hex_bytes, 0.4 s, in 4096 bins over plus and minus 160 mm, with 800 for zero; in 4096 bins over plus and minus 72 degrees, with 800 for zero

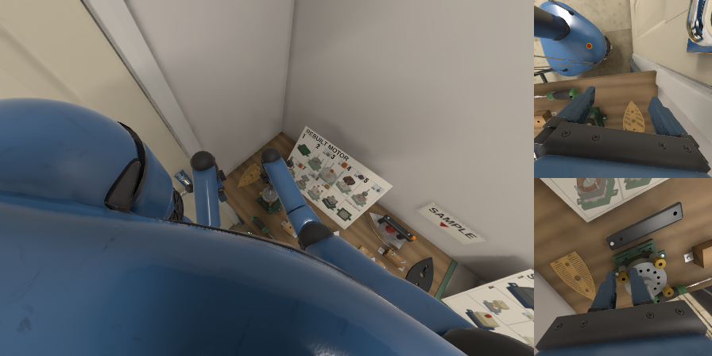R 15 797 376, 0 100 -1, 53 -1 -85, 27. L -208 746 327, 0 100 0, -47 0 88, 94. Base. Camera 903, 0 89 46, 100 0 0

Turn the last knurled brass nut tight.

8008038057FB807245CC580080080080080080000A800800800
